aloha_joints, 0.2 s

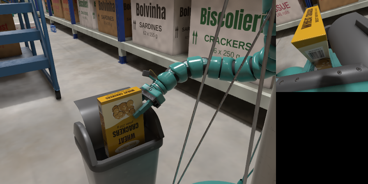R joints -30 -3 18 27 87 -19 -64, 405 130 522, 1 86 -51, 100 -2 0, 40. Torso joints 470. Camera -258 495 955, 78 -46 -42, -52 -85 -4
[-0.521, -0.056, 0.318, 0.463, 1.511, -0.338, -1.110, 0.36, 0.470]

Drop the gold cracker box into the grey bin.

[-0.521, -0.057, 0.319, 0.464, 1.511, -0.338, -1.106, 0.60, 0.470]
